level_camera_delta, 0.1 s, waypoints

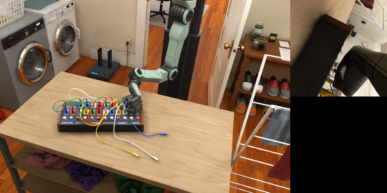R -59 905 1066, -64 22 -74, 75 -2 -66, 0, tips 23 42 129, 25 66 131, 8 55 74, -14 52 66. Base. Camera 993, 4 60 80, 100 -6 0

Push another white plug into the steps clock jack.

R500505500501500500501t503518490i504483488m500500501r500499501 B500500500
